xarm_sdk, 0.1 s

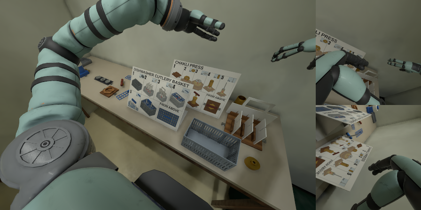R 647 -160 1255, 50 5 -87, 3 100 7, 81, tips 13 -10 103, 18 89 104, 3 90 105. L 458 88 1364, 7 -97 -22, -90 -16 40, 81, tips 13 10 103, 18 -89 104, 3 -89 105. Base. Head 32 44. Camera 95 44 1440, 56 38 -73, 53 -85 -3
right.set_servo_cartesian([646.7, -160.1, 1255.2, 175.3, 29.6, 175.7])
right.set_gripper_position(850)
right.move_thumb(12.7, -10.4, 103.3)
right.move_index(17.8, 89.1, 104.2)
right.move_middle(3.4, 89.7, 105.2)
left.set_servo_cartesian([458.4, 88.5, 1363.6, 118.9, -62.8, -22.1])
left.set_gripper_position(850)
left.move_thumb(12.7, 10.3, 103.3)
left.move_index(17.8, -89.0, 104.3)
left.move_middle(3.4, -89.5, 105.3)
base.move(0.0, 0.0, 0.0)
head.move(32.0, 44.0)

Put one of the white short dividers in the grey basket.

right.set_servo_cartesian([643.4, -154.0, 1248.5, 175.8, 28.1, 178.0])
right.move_thumb(12.6, -10.3, 103.3)
right.move_index(17.8, 89.0, 104.3)
right.move_middle(3.4, 89.6, 105.3)
left.set_servo_cartesian([458.6, 88.4, 1363.6, 118.9, -62.8, -22.1])
base.move(-0.1, -0.1, 0.0)
